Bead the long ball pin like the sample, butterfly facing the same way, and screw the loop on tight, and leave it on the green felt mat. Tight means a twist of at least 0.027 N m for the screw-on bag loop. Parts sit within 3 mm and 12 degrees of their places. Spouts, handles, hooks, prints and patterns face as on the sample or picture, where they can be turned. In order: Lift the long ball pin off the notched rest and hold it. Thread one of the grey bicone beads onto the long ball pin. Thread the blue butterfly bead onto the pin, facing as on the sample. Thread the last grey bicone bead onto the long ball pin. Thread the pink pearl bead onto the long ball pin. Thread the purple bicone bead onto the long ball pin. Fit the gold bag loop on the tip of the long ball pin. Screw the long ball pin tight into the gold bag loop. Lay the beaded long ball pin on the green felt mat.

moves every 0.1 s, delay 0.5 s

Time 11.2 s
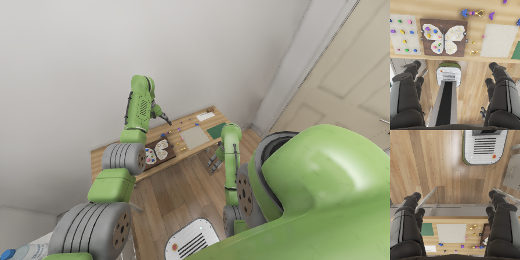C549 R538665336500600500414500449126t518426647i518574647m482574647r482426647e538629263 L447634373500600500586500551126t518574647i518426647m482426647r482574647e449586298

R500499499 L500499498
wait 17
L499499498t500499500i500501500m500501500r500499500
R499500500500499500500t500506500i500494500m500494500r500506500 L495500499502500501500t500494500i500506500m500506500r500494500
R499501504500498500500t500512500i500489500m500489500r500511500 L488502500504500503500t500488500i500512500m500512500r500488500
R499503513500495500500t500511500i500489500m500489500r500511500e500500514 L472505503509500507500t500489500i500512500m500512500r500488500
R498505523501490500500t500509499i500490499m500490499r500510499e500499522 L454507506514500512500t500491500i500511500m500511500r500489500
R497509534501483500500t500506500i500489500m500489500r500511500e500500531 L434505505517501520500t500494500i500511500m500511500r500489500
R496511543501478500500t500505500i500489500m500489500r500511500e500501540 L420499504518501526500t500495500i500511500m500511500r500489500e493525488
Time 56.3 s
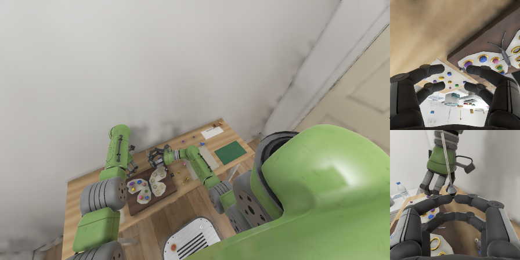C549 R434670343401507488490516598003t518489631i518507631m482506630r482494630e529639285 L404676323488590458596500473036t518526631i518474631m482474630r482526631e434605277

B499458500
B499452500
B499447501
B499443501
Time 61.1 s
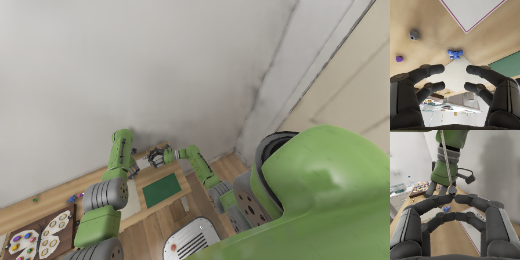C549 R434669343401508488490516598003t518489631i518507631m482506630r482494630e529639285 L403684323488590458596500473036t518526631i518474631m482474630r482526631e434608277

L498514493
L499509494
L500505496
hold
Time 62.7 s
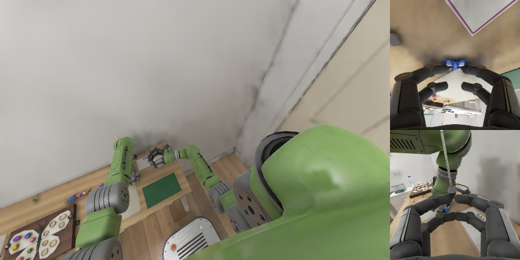C549 R434669343401508488490516598003t518489631i518507631m482506630r482494630e529639285 L402695319488590458596500472022t518519631i518481631m482481630r482518631e433613276

Lm500505500r500495500
Lm500505500r500495500
Lm500505500r500495500
Lt500496499i500502499m500502499r500498499
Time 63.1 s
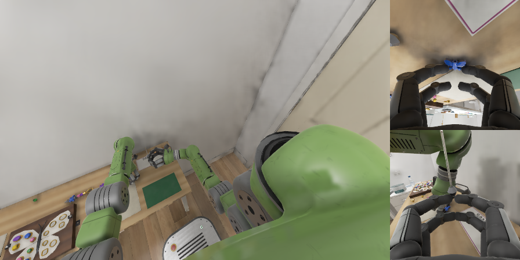C549 R434669343401508488490516598003t518489631i518507631m482506630r482494630e529639285 L402695319488590458596500472022t518520631i518482631m482487630r482513631e433613276

Lt500492498i500508497m500506496r500494496
Lt500493500i500505500m500503500r500497500
Lt500497499i500502499m500502499r500498499
Lt500495497i500508496m500506496r500493496
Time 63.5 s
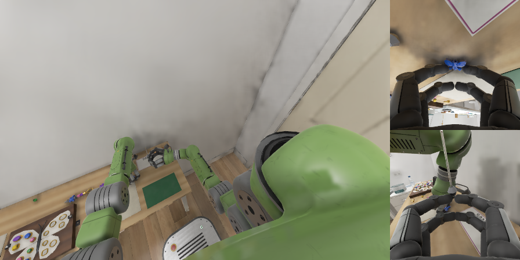C549 R434669343401508488490516598003t518489631i518507631m482506630r482494630e529639285 L402695319488590458596500472023t518521631i518482631m482493631r482507631e433613276

Lt500492495i500513492m500511492r500489492
Li500514492m500512492r500488492
Lt500490495i500515492m500513493r500487492
Lr500487493
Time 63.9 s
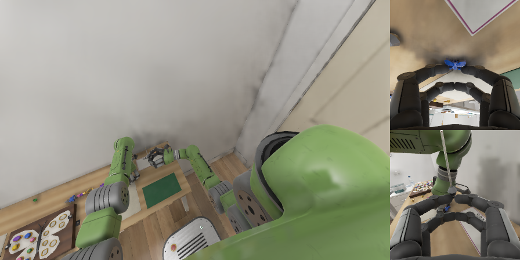C549 R434669343401508488490516598003t518489631i518507631m482506630r482494630e529639285 L402695319488590458596500472019t518517631i518482631m482493631r482506631e433613276

hold
hold
L500497498
L500493499500500499500
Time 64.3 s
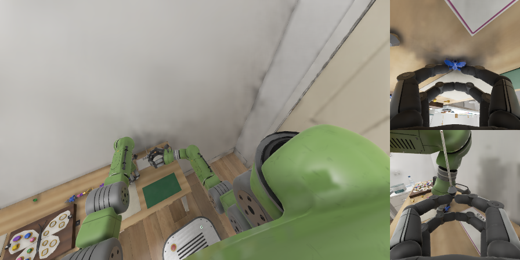C549 R434670343401508488490516598003t518489631i518507631m482506630r482494630e529639285 L402695319488590458596500472019t518517631i518482631m482494630r482506630e433613276

L501483500500501498500
L502474501501502495500
L503467503503505486500
L505465505505508477500e484484499
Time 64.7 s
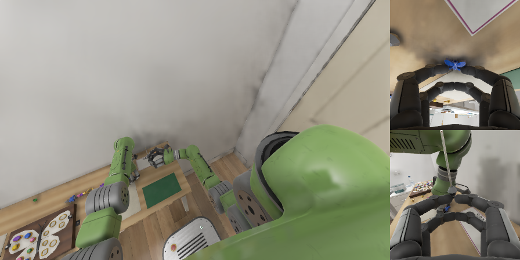C549 R434669343401508488490516598003t518489631i518507631m482506630r482494630e529639285 L402695319488590458596500472019t518517631i518482631m482494631r482506631e433613275

L506465508508511471500
L506467509511512468500
L507470509514513467500
L508471510516513467500e475485501
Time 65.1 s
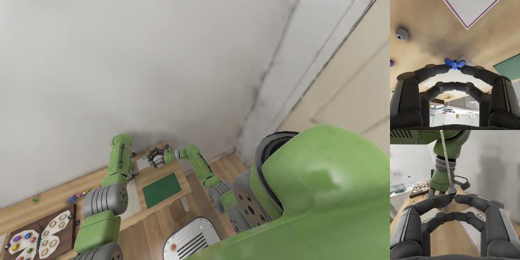C549 R434669343401508488490516598003t518489631i518507631m482506630r482494630e529639285 L403686320495592460595492469019t518517631i518482631m482494631r482506631e432610274

L509473510519512468500e476490500
Re500500501 L509474510521511469500e477494499
L510473510523510471500e479496497
L511474510525509472500e481497497
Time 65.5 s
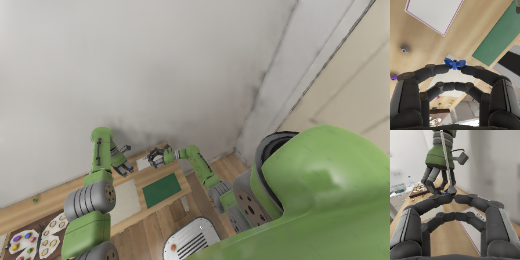C549 R434670343401508488490516598003t518489631i518507631m482506630r482494630e529639285 L407673324528592472577461450019t518517631i518482631m482494631r482506631e424602273

Re499499502 L512474510527507473500e484502496
Re499497502 L513472512528505474500e487506495
L516471513529504476500e493508494
L520470514530502477500e498509495
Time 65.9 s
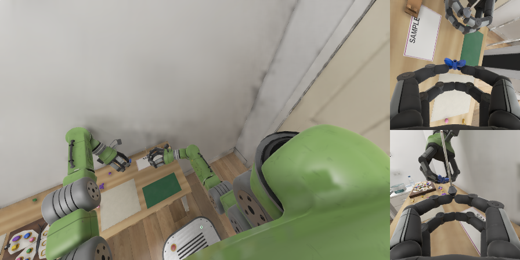C549 R434669343401508488490516598003t518489631i518507631m482506630r482494630e530639285 L411661329562578490548453426019t518517631i518482631m482494631r482506631e416599272

L528474515528500480500e507516493
L535479515524498483500e515523492
L537490512515499490500e519519494
L534498509e517511498
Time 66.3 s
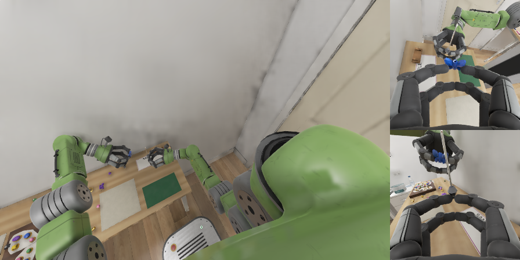C549 R434669343401508488490516598003t518489631i518507631m482506630r482494630e530638285 L417649335585551510527473407019t518516631i518482631m482494631r482506631e411600270

L523502505
L513502502
hold
hold
